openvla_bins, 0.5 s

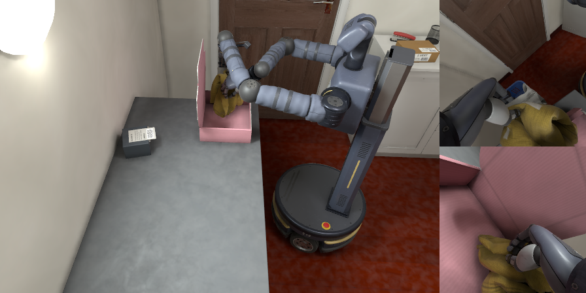R 44 -248 1661, -23 46 86, -97 -5 -23, 5, tips 15 37 124, 21 56 126, 4 57 126, -13 57 121, -28 60 109. L 46 -373 1717, -3 85 53, -13 52 -84, 2, tips 15 -33 125, 21 -50 125, 3 -50 127, -13 -47 122, -28 -49 109. Base. Camera 1879, 1 -71 -70

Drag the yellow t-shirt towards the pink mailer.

128 128 130 129 133 124 45 128 123 128 128 132 128 128 133 128 129 134 128 128 133 128 128 128 128 128 128 128 0 128 128 128 128 128 128 128 128 128 128 128 128 128 128 128 128 128 128
